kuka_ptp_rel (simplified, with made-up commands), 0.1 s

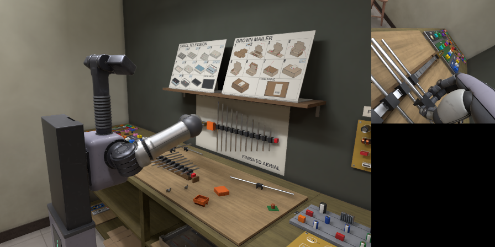R joints 113 17 69 83 -41 -47 -44, 485 128 117, 2 4 -100, -3 100 4, 11, tips 13 27 104, 20 50 105, 4 50 105, -9 36 47. Torso joints 680. Base. Camera -330 -981 572, 62 75 -22, 77 -63 0

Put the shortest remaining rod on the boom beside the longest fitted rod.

PTP_REL {A1 0.55, A2 -3.97, A3 -0.53, A4 -1.14, A5 0.09, A6 2.15, A7 2.73}
GRIP(0.0)
